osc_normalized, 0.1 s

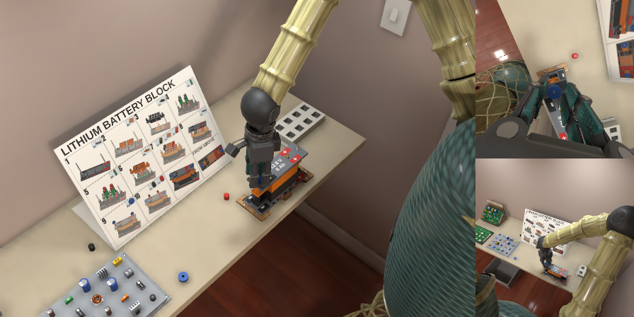R 544 -88 978, 0 0 -100, 58 -82 0, 33. Camera 238 683 1964, 28 -60 -75, -91 -42 0

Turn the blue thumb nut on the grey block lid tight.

[-0.001, 0.001, -0.003, -0.002, 0.000, -0.020, 0.77]
